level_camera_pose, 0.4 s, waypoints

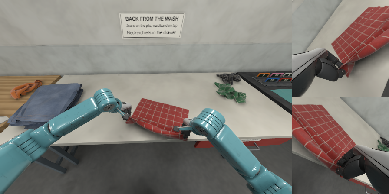R 189 477 240, -5 98 -20, 23 21 95, 0, tips 13 45 122, 22 53 125, 4 53 124. L -109 468 336, -5 99 -13, -34 -14 -93, 0, tips 16 -48 122, 23 -54 126, 3 -45 123. Base. Head 0 42. Camera 1359, 0 67 74, 100 0 0
R547619310495598480523521595000t500500500i500500500m500500500 L473617334495599487466486407000t500500500i500500500m500500500 B500500500 E500500

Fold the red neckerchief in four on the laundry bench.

R545623304495597475521525594000t505522489i498483491m500492496 L470621327494598482467481408000t503479489i497521489m501504497 E500501
